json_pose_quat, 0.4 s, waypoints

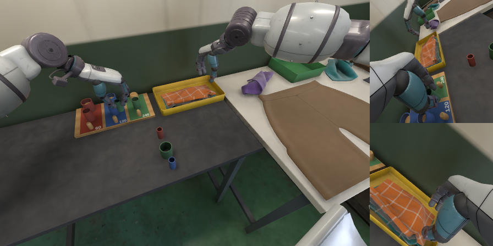R 718 -461 128, 0 0 -100, 100 0 0, 52, tips 21 22 153, 30 94 154, 6 94 154. L 753 -67 117, 1 -1 -100, -6 100 -1, 13, tips 22 -39 153, 29 -72 154, 6 -72 155. Head -32 49. Camera 219 -41 530, 56 -35 -75, -52 -85 0
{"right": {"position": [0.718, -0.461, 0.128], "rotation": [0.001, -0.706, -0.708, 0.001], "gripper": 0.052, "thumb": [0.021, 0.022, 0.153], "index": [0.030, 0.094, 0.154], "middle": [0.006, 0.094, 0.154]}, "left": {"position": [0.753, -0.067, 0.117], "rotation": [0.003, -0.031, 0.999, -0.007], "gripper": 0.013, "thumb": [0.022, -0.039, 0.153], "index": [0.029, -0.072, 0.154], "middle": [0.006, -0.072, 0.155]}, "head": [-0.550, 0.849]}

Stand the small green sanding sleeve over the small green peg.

{"right": {"middle": [0.006, 0.093, 0.154]}, "left": {"position": [0.746, -0.122, 0.105], "rotation": [0.004, -0.020, 1.000, -0.010], "gripper": 0.000, "thumb": [0.022, -0.048, 0.151], "index": [0.029, -0.069, 0.153], "middle": [0.006, -0.066, 0.152]}}
